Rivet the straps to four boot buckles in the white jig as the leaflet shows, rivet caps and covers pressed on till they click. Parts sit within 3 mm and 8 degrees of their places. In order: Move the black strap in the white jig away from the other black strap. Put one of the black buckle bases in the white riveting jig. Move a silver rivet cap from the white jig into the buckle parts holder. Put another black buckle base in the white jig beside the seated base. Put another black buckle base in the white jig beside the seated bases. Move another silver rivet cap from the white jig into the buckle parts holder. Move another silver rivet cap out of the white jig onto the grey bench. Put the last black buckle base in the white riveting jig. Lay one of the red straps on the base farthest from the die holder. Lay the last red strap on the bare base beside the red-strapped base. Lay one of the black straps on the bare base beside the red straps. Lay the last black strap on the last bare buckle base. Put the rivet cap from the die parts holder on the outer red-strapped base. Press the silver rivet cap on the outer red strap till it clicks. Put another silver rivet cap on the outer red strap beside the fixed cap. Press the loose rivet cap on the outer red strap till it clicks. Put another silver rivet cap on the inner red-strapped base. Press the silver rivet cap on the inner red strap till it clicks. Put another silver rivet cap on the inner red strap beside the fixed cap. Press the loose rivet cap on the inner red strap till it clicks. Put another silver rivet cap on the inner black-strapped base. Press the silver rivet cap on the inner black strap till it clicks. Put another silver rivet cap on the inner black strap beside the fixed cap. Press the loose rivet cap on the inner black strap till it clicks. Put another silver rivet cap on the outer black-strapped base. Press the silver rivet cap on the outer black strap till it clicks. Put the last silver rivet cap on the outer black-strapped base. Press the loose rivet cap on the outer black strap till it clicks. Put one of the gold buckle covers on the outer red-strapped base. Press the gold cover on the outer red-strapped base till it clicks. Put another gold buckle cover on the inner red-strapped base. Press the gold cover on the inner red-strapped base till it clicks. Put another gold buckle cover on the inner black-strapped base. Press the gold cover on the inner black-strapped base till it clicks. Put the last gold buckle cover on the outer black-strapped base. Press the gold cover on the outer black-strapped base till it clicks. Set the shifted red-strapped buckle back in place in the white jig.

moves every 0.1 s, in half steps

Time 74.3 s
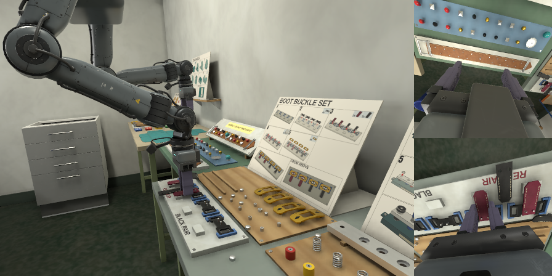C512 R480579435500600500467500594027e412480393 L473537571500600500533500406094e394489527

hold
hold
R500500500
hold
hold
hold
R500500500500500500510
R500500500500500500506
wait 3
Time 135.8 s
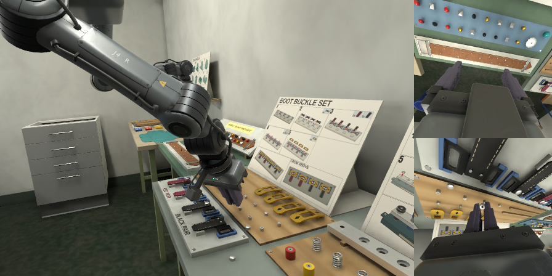C512 R512573404533581548418499557011e435470362 L473537571500600500533500406094e395489527

R441492483549542459500
R439496484546544456500
R439498484544544452500
R440502486539542448500
R442504487534542447500
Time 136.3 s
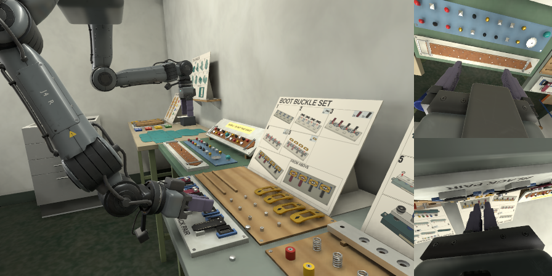C512 R495572399580534550447500585011e412473377 L473537571500600500533500406094e394489527

R448504491527538452500
R459504492519532459500
R475506494513522470500
R487508498507512483500
R496516499504506492500
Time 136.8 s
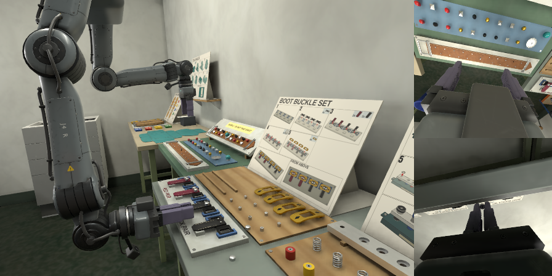C512 R487574397594503533467500594011e425484391 L473537571500600500533500406094e394489527

R498520501
R504516499
R502512499
Re535508521
hold
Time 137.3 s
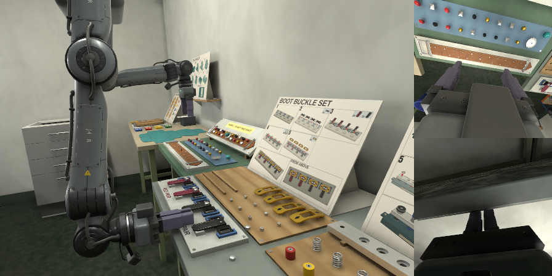C512 R486577397595502532468499595011e440488397 L473537571500600500533500406094e394489527

R500500500500500500500
hold
hold
hold
R500500500500500500511
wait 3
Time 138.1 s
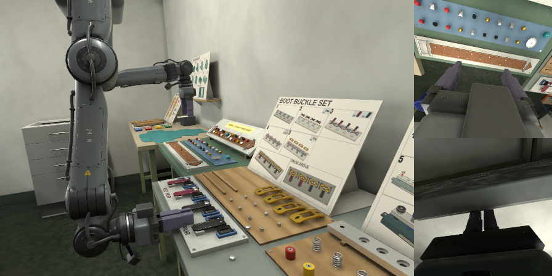C512 R486577397595502532468500595011e440488397 L473537571500600500533500406094e394489527

hold
hold
hold
hold
hold
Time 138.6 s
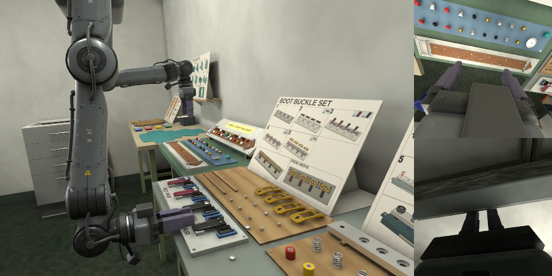C512 R486577397595502532468500595022e440488397 L473537571500600500533500406094e394489527

hold
hold
hold
hold
R499490498e449488472
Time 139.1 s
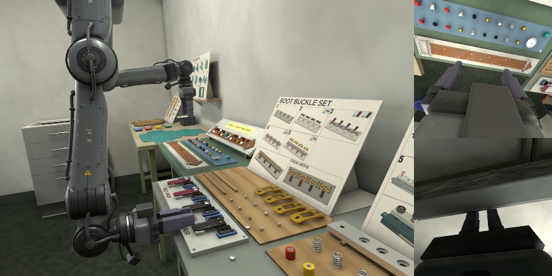C512 R487577397595502532468499595022e440488397 L473537571500600500533500406094e394489527

R500478500e412476455
R497480499495500510500e400470464
R501490504492498524500
R501496504488498536500
R499498498485498546500
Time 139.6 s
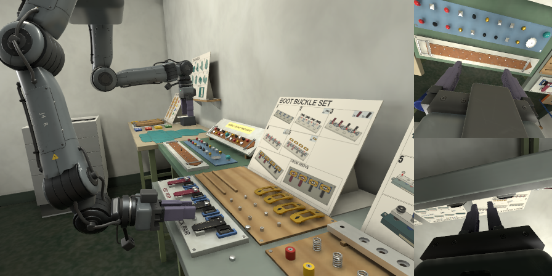C512 R487574398592524532468500595022e412479392 L473537571500600500533500406094e395489527

R497500497484498548500
R501502497479500554500
R504502499478500563500e439464526
R502502499478500568500
R502502499476500568500
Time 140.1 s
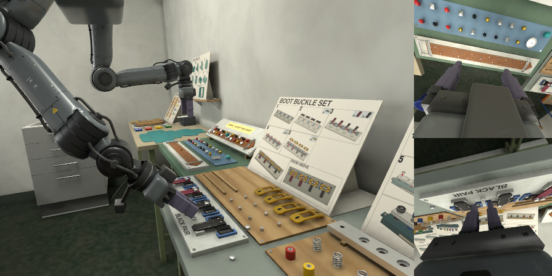C512 R487574397562575522467500594022e393470399 L473537571500600500533500406094e394489527

R503502501476502570500
R503502503476500570500
R503502501477500566500
R502502499481500558500
R500502500486500543500
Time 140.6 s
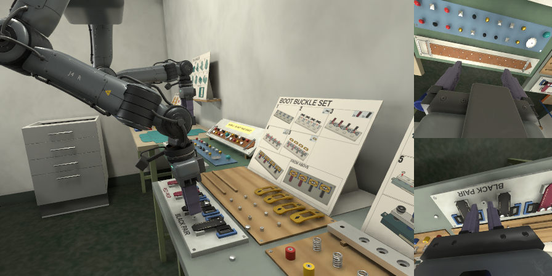C512 R488574397509600503468500595022e404476397 L473537571500600500533500406094e394489527

R500504500491498527500
R500504500495498515500
hold
hold
hold
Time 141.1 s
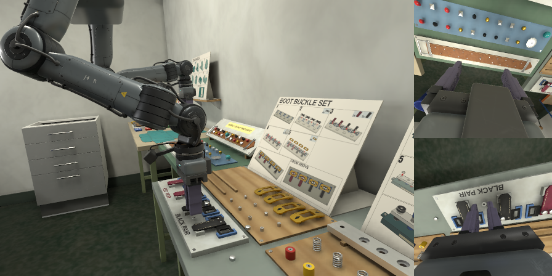C512 R488575397500600500467500595022e410480397 L473537571500600500533500406094e394489527

R501500502500484500500
R499500503500464500500
R499500503500446500500
R497500503500432500500
R498500505500426500500
